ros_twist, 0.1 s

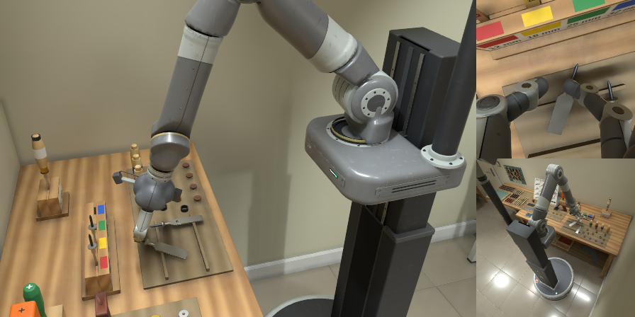R 592 -88 948, 32 -7 -94, -33 -94 -4, 18, tips 0 -22 176, 30 124 158, 0 20 178, -30 125 157. Base. Camera 631 819 1721, -26 -80 -54, -95 31 1

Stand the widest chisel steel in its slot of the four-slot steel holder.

twist: {linear: {x: -0.054, y: -0.048, z: -0.045}, angular: {x: 0.17, y: 0.61, z: -0.17}}
gripper: {position: 0.018}
thumb: {thumb_x: 0.000, thumb_y: 0.000, thumb_z: 0.000}
index: {index_x: 0.000, index_y: 0.000, index_z: 0.000}
middle: {middle_x: 0.000, middle_y: 0.000, middle_z: 0.000}
ring: {ring_x: 0.000, ring_y: 0.000, ring_z: 0.000}
cmd_vel: {linear: {x: 0.000, y: 0.000}, angular: {z: 0.00}}
